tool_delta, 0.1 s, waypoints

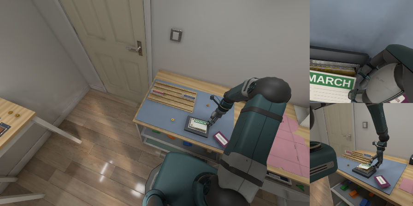R 375 797 341, -62 55 -57, 53 82 21, 14, tips 15 32 124, 21 61 125, 4 61 125. Base. Head 26 57. Camera 875, 0 84 54, 100 0 0

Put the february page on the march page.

R493496471491507499501t500500500i500501500m500500500 B500500500 E499500
